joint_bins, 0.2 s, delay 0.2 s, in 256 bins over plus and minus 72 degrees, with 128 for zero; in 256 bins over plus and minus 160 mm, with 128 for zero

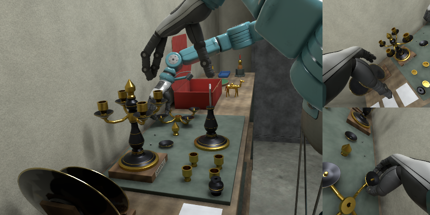R joints 80 21 -92 42 115 -46 -53, 640 -154 55, 0 0 -100, 51 86 0, 45, tips 15 15 124, 22 76 125, 4 74 125. L joints 61 67 -27 135 69 -100 52, 418 298 312, 0 0 -100, -100 0 0, 96, tips 15 12 123, 21 -106 124, 4 -106 125. Torso joints 317. Camera 268 810 408, 34 -89 -30, -94 -33 -8

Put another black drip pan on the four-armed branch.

129 131 127 133 127 129 132 132 128 126 128 128 129 128 128 130 128 128 128 128 128 128 128 128 255 128 128 128 128 128 128 128 128 128 128
